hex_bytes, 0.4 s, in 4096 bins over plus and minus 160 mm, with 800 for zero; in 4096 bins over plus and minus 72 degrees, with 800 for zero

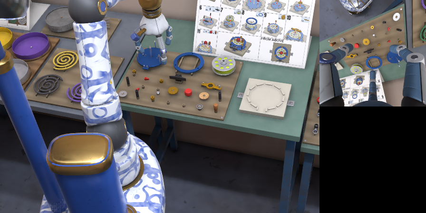R -124 1125 1365, 0 100 1, -34 -1 94, 94, tips 0 -59 147, 46 26 147, -46 27 147. Base. Camera 1317, -7 71 70, 99 10 0

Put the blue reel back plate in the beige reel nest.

7C4A1B9568007FF9138E180087D7FF75A7A876989F7A576A800800800
